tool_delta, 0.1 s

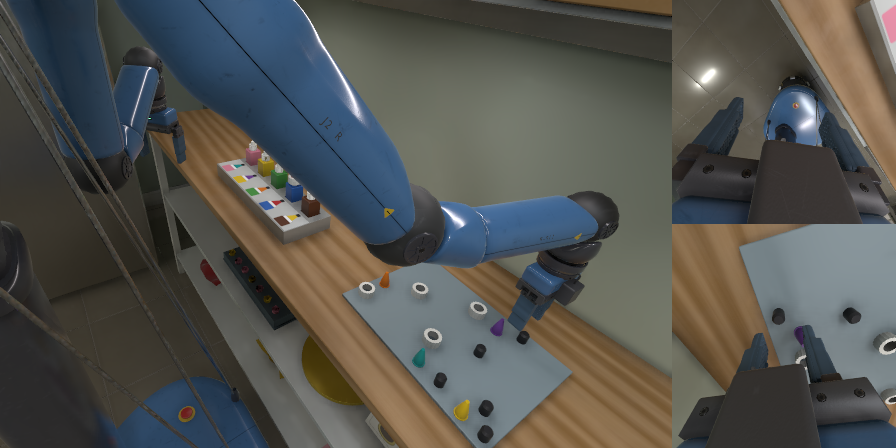R 400 486 444, -1 100 0, -86 0 -51, 44. L -418 439 882, 0 100 4, 98 1 -19, 94. Base. Camera 555, 6 57 82, 100 -10 0

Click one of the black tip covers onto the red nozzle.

R513496505501500499500 L500500500 B500500500
